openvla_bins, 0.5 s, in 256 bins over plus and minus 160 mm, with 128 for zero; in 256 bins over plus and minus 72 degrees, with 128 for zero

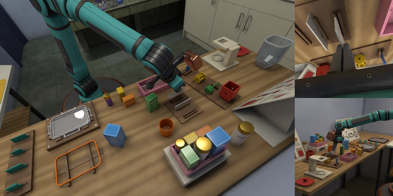R 140 -40 656, 47 39 79, -50 -62 60, 2. Camera 1361, -10 -65 -76

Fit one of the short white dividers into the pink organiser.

112 113 122 130 138 140 1
